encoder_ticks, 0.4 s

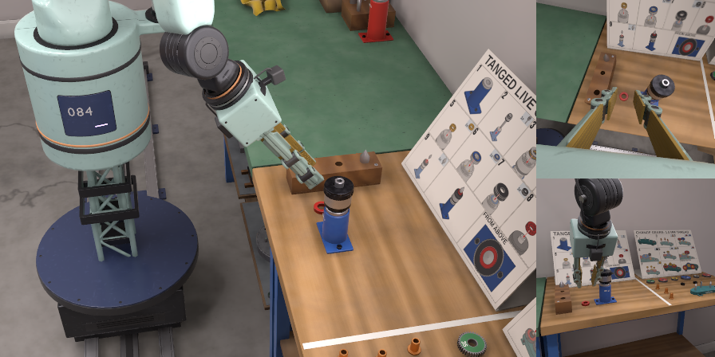R joints -22 38 125 84 33 31, 594 427 115, -2 58 -81, 100 4 0, 41. Torso joints 159. Camera 1600 153 940, -76 15 -63, 19 98 0
1798,2475,3469,3003,2428,2402,41,159

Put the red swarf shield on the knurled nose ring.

1824,2588,3464,3147,2556,2179,41,159
